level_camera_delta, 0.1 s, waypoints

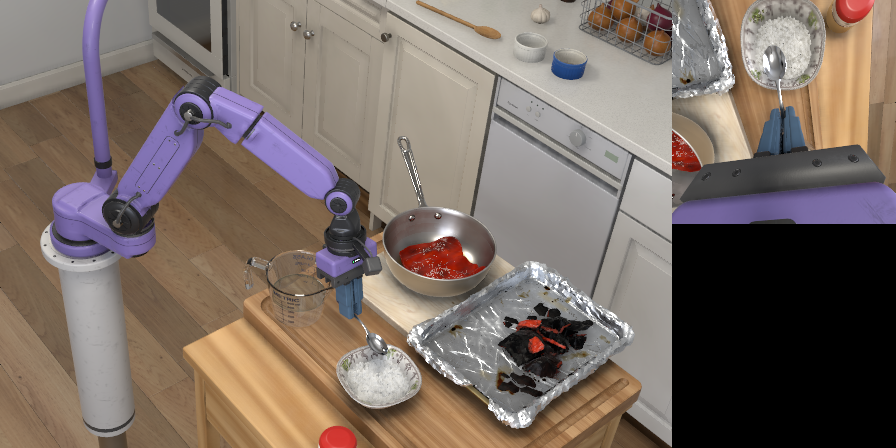R 90 1172 1220, 12 98 -15, -77 0 -63, 8. Camera 1324, 3 63 78, 100 -6 0

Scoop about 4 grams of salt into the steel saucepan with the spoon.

R493510497518501515492
